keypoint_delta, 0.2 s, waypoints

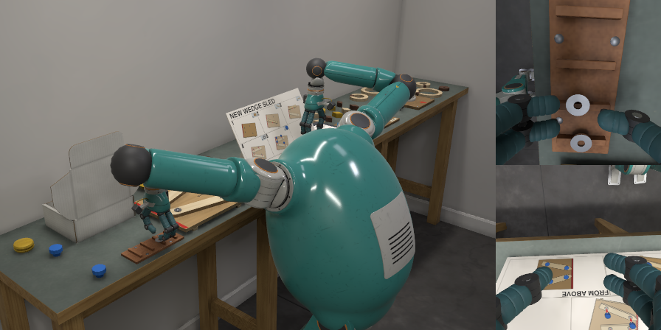R 236 697 1902, 0 100 0, -65 0 -76, 49, tips 0 -34 146, 12 32 147, -12 32 147. L -261 833 1406, 1 100 -1, -75 1 66, 31, tips 0 25 130, 12 -23 130, -12 -23 130. Base. Camera 865, 0 40 92, 100 0 0

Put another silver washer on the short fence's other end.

R499500500498500497504500504t500500500i500500500m500500500 L500510500497500503503500497t500500500i500500501m500500500 B500500500
